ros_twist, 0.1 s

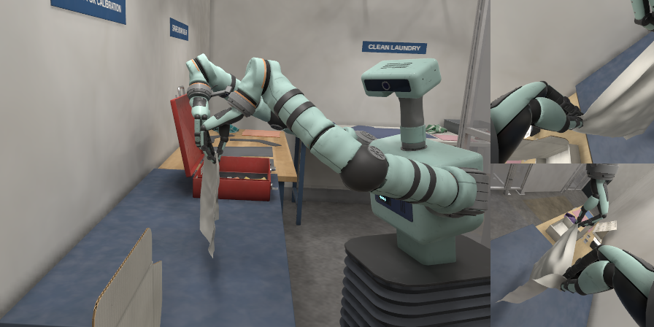R 642 -82 319, 0 0 -100, 26 97 0, 0, tips 12 34 105, 18 45 106, 4 46 108. L 642 99 317, 0 0 -100, -100 0 0, 0, tips 11 -35 105, 19 -39 105, 5 -41 107. Base. Camera 824 1037 528, -25 -94 -23, -97 25 4

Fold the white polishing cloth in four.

right_twist: {linear: {x: 0.000, y: 0.000, z: 0.000}, angular: {x: 0.00, y: 0.00, z: 0.00}}
right_gripper: {position: 0.000}
right_thumb: {thumb_x: 0.000, thumb_y: 0.000, thumb_z: 0.000}
right_index: {index_x: 0.000, index_y: 0.000, index_z: 0.000}
right_middle: {middle_x: 0.000, middle_y: 0.000, middle_z: 0.000}
left_twist: {linear: {x: 0.000, y: 0.000, z: 0.000}, angular: {x: 0.00, y: 0.00, z: 0.00}}
left_gripper: {position: 0.001}
left_thumb: {thumb_x: 0.000, thumb_y: 0.000, thumb_z: 0.000}
left_index: {index_x: 0.000, index_y: 0.000, index_z: 0.000}
left_middle: {middle_x: 0.000, middle_y: 0.000, middle_z: 0.000}
cmd_vel: {linear: {x: 0.000, y: 0.000}, angular: {z: 0.00}}
